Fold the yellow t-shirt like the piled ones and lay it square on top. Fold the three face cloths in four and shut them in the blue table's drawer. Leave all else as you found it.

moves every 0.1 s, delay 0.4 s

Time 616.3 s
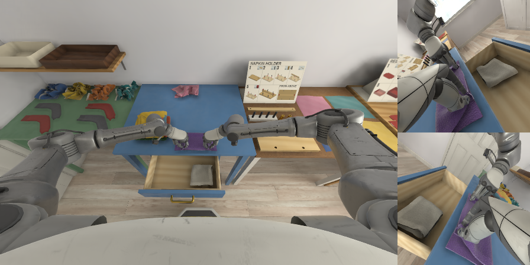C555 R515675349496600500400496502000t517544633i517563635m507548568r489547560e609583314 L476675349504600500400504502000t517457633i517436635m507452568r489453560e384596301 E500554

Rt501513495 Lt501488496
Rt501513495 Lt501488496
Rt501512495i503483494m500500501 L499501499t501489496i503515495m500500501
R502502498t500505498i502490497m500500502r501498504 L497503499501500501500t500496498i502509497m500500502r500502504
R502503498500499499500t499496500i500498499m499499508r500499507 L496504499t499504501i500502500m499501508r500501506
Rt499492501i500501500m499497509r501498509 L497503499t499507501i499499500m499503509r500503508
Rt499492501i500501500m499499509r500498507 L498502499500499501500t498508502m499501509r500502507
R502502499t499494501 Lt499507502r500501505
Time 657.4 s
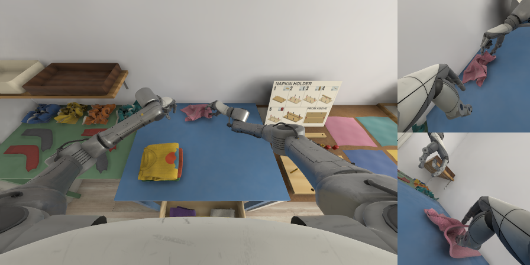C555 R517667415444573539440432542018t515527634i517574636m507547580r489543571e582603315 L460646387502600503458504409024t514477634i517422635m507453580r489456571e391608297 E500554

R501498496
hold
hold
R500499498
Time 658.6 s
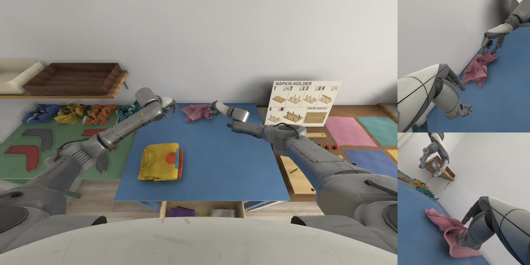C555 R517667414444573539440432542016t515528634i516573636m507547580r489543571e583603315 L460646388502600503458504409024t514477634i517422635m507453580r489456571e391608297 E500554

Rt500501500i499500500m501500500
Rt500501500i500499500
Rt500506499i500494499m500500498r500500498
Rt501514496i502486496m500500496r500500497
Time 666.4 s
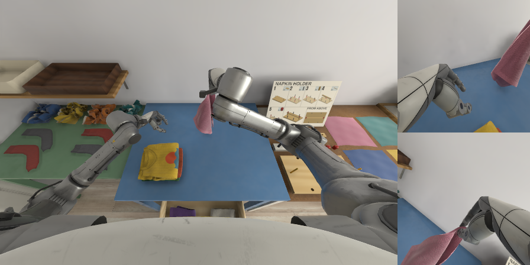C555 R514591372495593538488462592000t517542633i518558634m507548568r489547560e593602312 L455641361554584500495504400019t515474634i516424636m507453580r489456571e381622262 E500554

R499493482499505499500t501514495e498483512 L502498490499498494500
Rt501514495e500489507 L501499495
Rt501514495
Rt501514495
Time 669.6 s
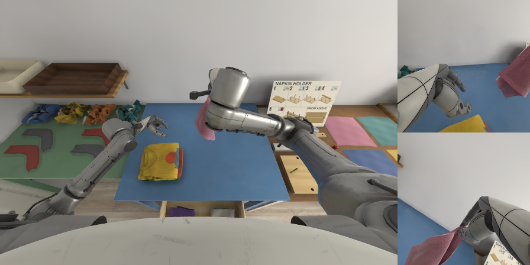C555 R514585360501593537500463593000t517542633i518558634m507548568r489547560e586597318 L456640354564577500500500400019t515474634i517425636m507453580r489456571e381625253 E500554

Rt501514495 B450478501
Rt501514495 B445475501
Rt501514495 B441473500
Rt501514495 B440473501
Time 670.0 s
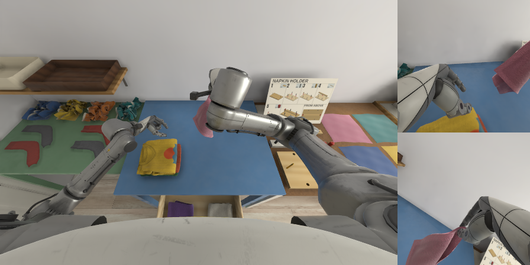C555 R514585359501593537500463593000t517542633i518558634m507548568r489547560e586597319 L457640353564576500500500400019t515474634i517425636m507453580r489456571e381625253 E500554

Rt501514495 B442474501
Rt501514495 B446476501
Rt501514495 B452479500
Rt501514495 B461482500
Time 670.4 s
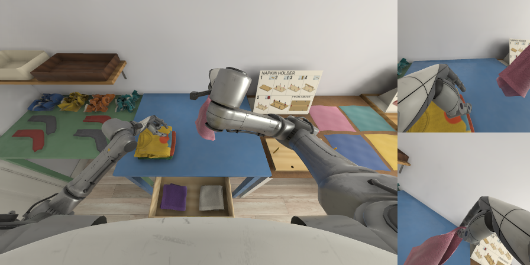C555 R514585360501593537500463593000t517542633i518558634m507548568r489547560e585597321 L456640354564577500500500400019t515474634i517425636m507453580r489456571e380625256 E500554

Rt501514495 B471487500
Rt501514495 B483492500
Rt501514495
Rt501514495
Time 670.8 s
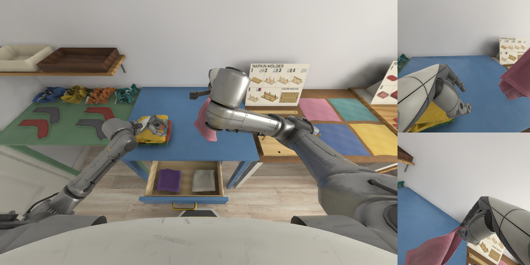C554 R514585360500593537500463593000t517542633i518558634m507548568r489547560e585597321 L456640355564577500500501400019t515474634i517425636m507453580r489456571e380625257 E500554

Rt501514495
Rt501514495
Rt501514495
Rt501514495
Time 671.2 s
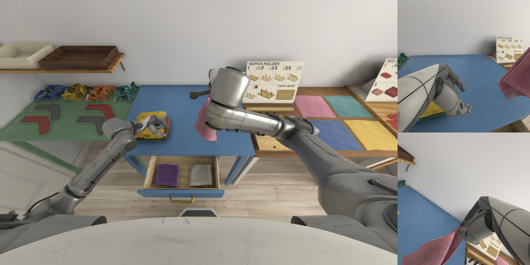C555 R514585361500593537500463593000t517542633i518558634m507548568r489547560e586597319 L456640355564577500500500400019t515474634i517425636m507453580r489456571e381625255 E500554

Rt501514495
Rt501514495
Rt501514495
Rt501514495
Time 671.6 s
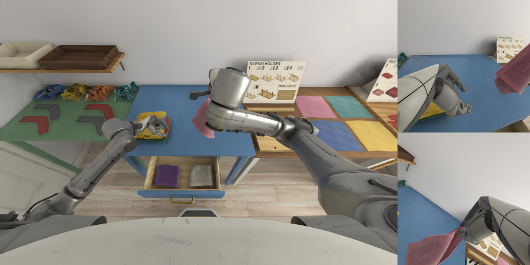C555 R514585360500593537500463593000t517542633i518558634m507548568r489547560e586597318 L456640354564577500500500400019t515474634i517425636m507453580r489456571e381625253 E500554

Rt501514495
Rt501514495
Rt501514495
Rt501514495
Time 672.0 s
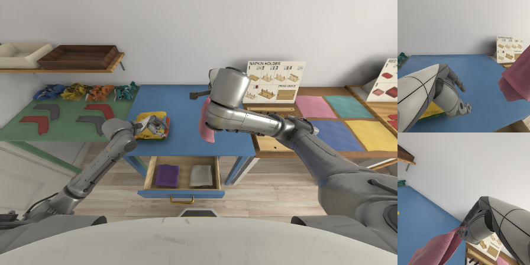C555 R514585360501593537500463593000t517542633i518558634m507548568r489547560e586597318 L456640354564577500500500400019t515474634i517425636m507453580r489456571e381625253 E500554

R501503500t501514495
R501508501t501514495
R501512501t501514495
R501513501t501514495
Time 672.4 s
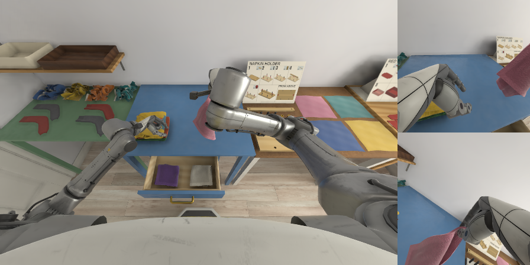C555 R514585360501593537500463593000t517542633i518558634m507548568r489547560e586597318 L456640354564577500500500400019t515474634i517425636m507453580r489456571e381625253 E500554

R501514501t501514495
R501514502t501514495
R501514502t501514495
R501514502t501514495
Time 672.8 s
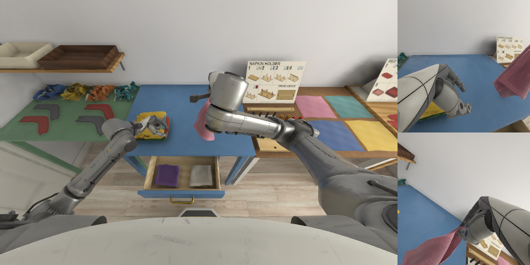C555 R514589361501593537500463593000t517542633i518558634m507548568r489547560e587599317 L456640354564577500500500400019t515474634i517425636m507453580r489456571e381625253 E500554

R501511501t501514495
Rt501514495
R501500499t501514495
Rt501514495
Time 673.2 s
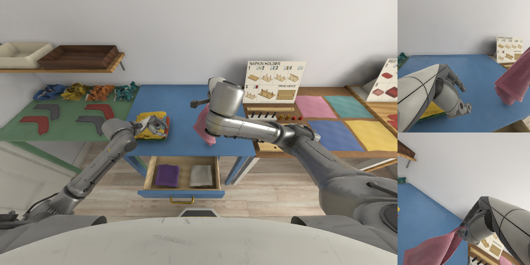C555 R514595362501593537500463593000t517542633i518558634m507548568r489547560e589602314 L456640354564577500500500400019t515474634i517425636m507453580r489456571e381625253 E500554

Rt501514495
Rt501514495
Rt501514495
Rt501514495
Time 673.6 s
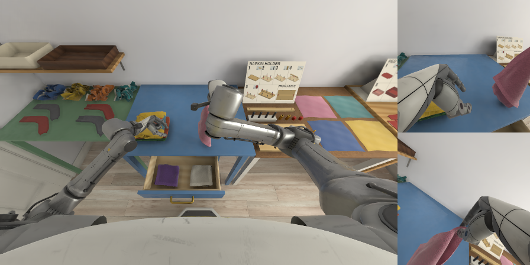C555 R514598362501593537500463593000t517542633i518558634m507548568r489547560e590604312 L456640354564577500500500400019t515474634i517425636m507453580r489456571e381625253 E500554

Rt501514495
Rt501514495
Rt501514495
Rt501514495
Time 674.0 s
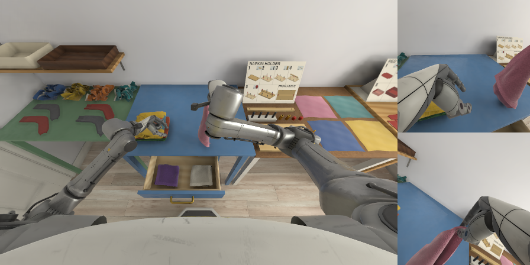C555 R514598362501593537500463593000t517542633i518558634m507548568r489547560e590604312 L456640354564577500500500400019t515474634i517425636m507453580r489456571e381625253 E500554

Rt501514495
Rt501514495
Rt501514495
Rt501514495
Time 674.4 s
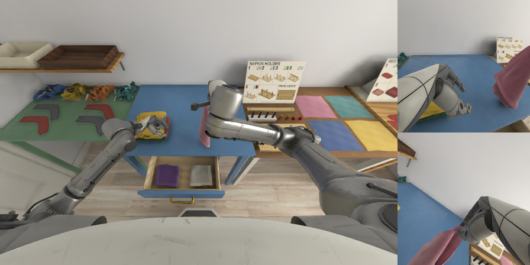C555 R514598362501593537500463593000t517542633i518558634m507548568r489547560e590604312 L456640354564577500500500400019t515474634i517425636m507453580r489456571e381625253 E500554

Rt501514495
Rt501514495
Rt501514495
Rt501514495
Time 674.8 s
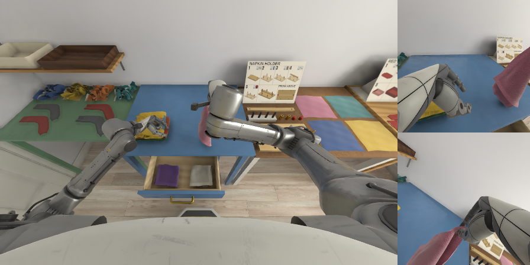C555 R514598362501593537500463593000t517542633i518558634m507548568r489547560e590604312 L456640354564577500500500400019t515474634i517425636m507453580r489456571e381625253 E500554

Rt501514495
Rt501514495
Rt501514495
Rt501514495
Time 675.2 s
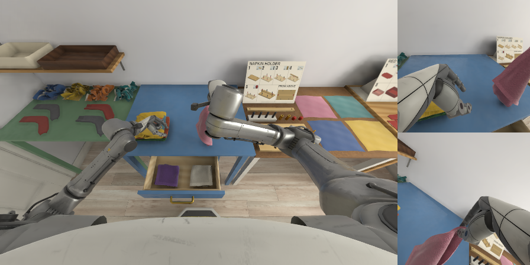C555 R514598362501593537500463593000t517542633i518558634m507548568r489547560e590604312 L456640354564577500500500400019t515474634i517425636m507453580r489456571e381625253 E500554

Rt501514495
Rt501514495
Rt501514495
Rt501514495
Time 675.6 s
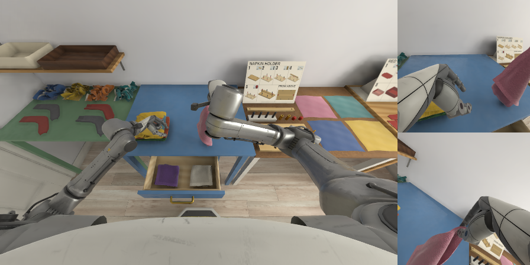C555 R514598362501593537500463593000t517542633i518558634m507548568r489547560e590604312 L456640354564577500500500400019t515474634i517425636m507453580r489456571e381625253 E500554

Rt501514495
Rt501514495
Rt501514495
Rt501514495
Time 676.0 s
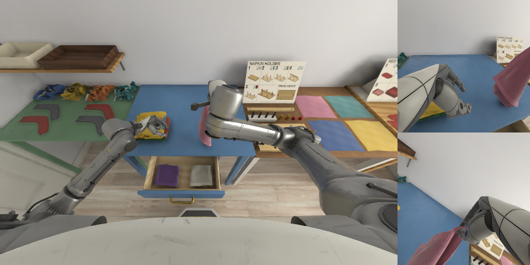C555 R514598362501593537500463593000t517542633i518558634m507548568r489547560e590604312 L456640354564577500500500400019t515474634i517425636m507453580r489456571e381625253 E500554

Rt501514495
Rt501514495
Rt501514495
Rt501514495
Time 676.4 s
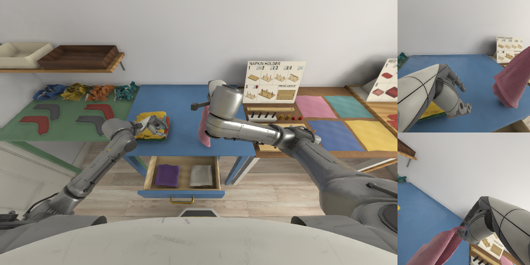C555 R514598362501593537500463593000t517542633i518558634m507548568r489547560e590604312 L456640354564577500500500400019t515474634i517425636m507453580r489456571e381625253 E500554

Rt501514495
Rt501514495
Rt501514495
Rt501514495
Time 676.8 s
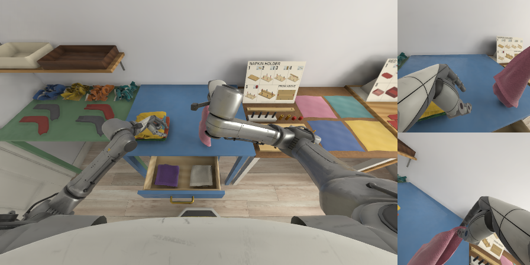C555 R514598362501593537500463593000t517542633i518558634m507548568r489547560e590604312 L456640354564577500500500400019t515474634i517425636m507453580r489456571e381625253 E500554

Rt501514495
Rt501514495
Rt501514495
Rt501514495
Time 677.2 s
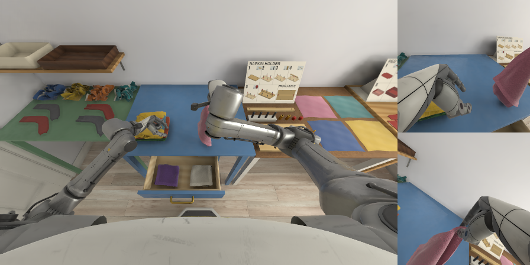C555 R514598362501593537500463593000t517542633i518558634m507548568r489547560e590604312 L456640354564577500500500400019t515474634i517425636m507453580r489456571e381625253 E500554

Rt501514495
Rt501514495
R501499498500499500500t501514495 L502499500500501499500
R501499498500495500500t501514495e510496498 L507499502498503497500
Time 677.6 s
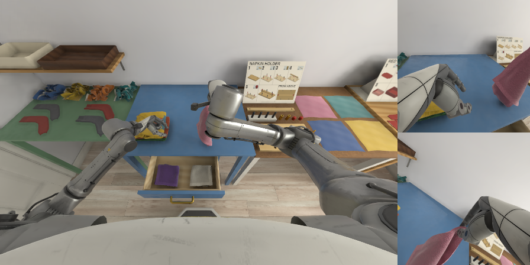C555 R514598362501593537500463593000t517542633i518558634m507548568r489547560e590604312 L456640354564577500500500400019t515474634i517425636m507453580r489456571e381625253 E500554

R501499499500491500500t501514495e517495496 L512500505497505496500
R502500499500489500500t501514495 L514500506496505495500
R502500499500489501500t501514495 L514500506496505495500
R502499499500489501500t501514495 L513500506496506494500
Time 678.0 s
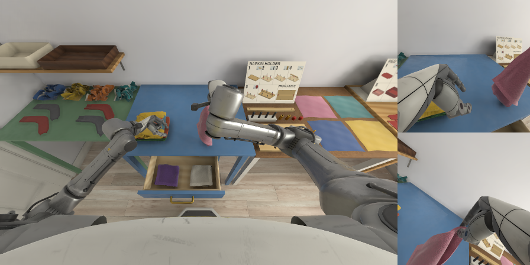C555 R514598362500593537499463593000t517542633i518558634m507548568r489547560e590604312 L457640354565576499499500400019t515474634i517425636m507453580r489456571e381625253 E500554

R502498499500490500500t501514495 L513500506497506494500
R501498499500489500500t501514495 L513500506497505495500
R501499498500489501500t501514495 L513500506496505495500
R502499498500489501500t501514495 L513500505496506495500
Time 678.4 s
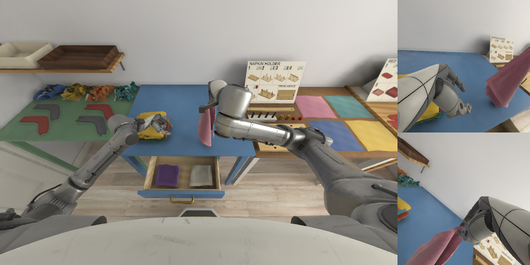C555 R514598362494593536485463592000t517542633i518558634m507548568r489547560e597602310 L463641356570570489491494401019t515474634i517425636m507453580r489456571e381623260 E500554

R502499499500490501500t501514495 L513499506496506494500
R502499500500490500500t501514495e517491495 L513500506496506494500
R501499499500489500500t501514495 L514500506496505495500
R501499499500489501500t501514495 L514500506497505495500
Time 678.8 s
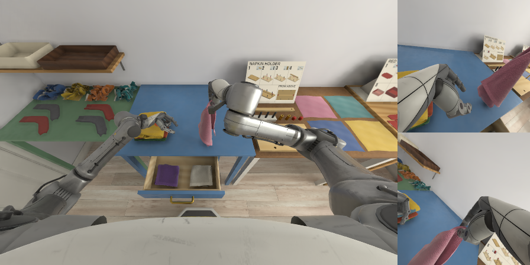C555 R514598362489593535470463588000t517542633i518558634m507548568r489547560e604600307 L468641359574564480482490402019t515474634i517425636m507453580r489456571e382621267 E500554

R501499499500489501500t501514495 L513500505497505495500
R501499499500489500500t501514495 L513501505496506495500
R502499499501490500500t501514495 L514501506496506494500
R501499500500490501500t501514495 L514500506497505494500
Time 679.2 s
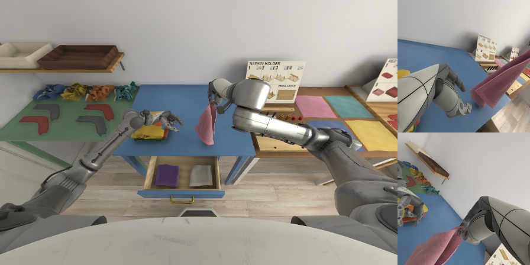C555 R514598362484593533457464583000t517542633i518558634m507548568r489547560e611597305 L474641361577556469472486405019t515474634i517425636m507453580r489456571e385620274 E500554

R501499500500489501500t501514495 L513499506497505495500
R501499499500489500500t501514495 L513500505496506495500
R501499499500491500500t501514495 L512500505497505495500
R501499499500495501500t501514495 L507500502498503497500
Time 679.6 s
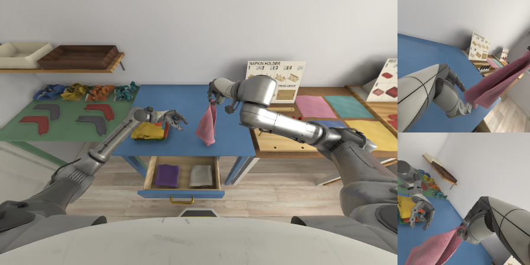C555 R514598362479593530445463575000t517542633i518558634m507548568r489547560e616594302 L480641364579547460463484409019t515474634i517425636m507453580r489456571e389620281 E500554

Rt501514495
Rt501514495
Rt501514495
Rt501514495
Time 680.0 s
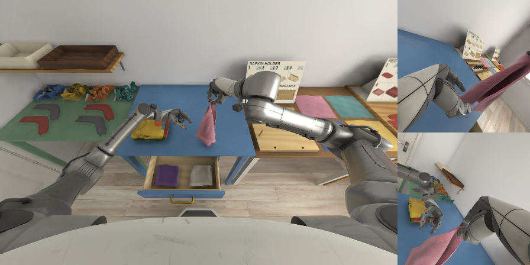C555 R514598362475593527435463567000t517542633i518558634m507548568r489547560e621589301 L485641366578539452455482412019t515474634i517425636m507453580r489456571e395620287 E500554

Rt501514495
R499500500t501514495 L500500500
Rt501514495 L499500500
Rt501514495
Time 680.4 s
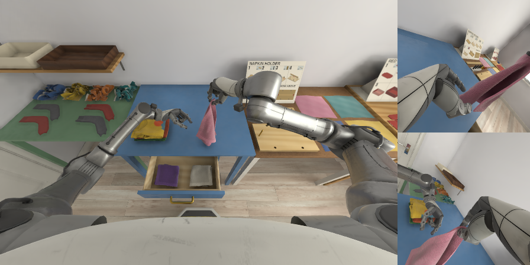C555 R514598362474593526435463566000t517542633i518558634m507548568r489547560e622589300 L485641366578539451455482413019t515474634i517425636m507453580r489456571e396620288 E500554

Rt501514495 L500499499
Rt501514495
Rt501514495
Rt501514495
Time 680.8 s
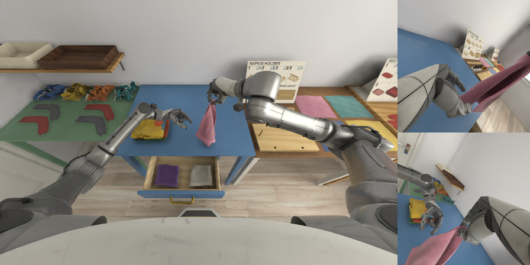C555 R514598362474593526435463566000t517542633i518558634m507548568r489547560e621589300 L485641366578539451455482413019t515474634i517425636m507453580r489456571e396619288 E500554

Rt501514495
Rt501514495
Rt501514495
Rt501514495
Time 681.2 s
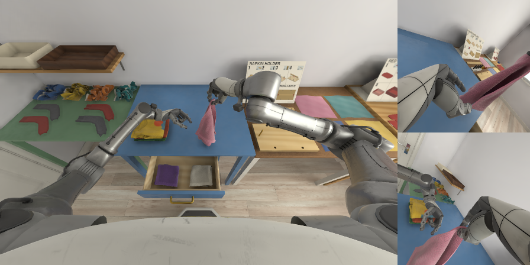C555 R514598362474593526435463566000t517542633i518558634m507548568r489547560e621589300 L485641366578539451455482413019t515474634i517425636m507453580r489456571e396619288 E500554

Rt501514495
Rt501514495
Rt501514495
Rt501514495
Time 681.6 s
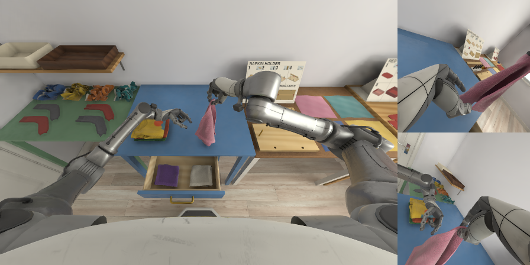C555 R514598362474593526435463566000t517542633i518558634m507548568r489547560e621589300 L485641366578539451455482413019t515474634i517425636m507453580r489456571e396619288 E500554

Rt501514495
Rt501514495
Rt501514495
Rt501514495
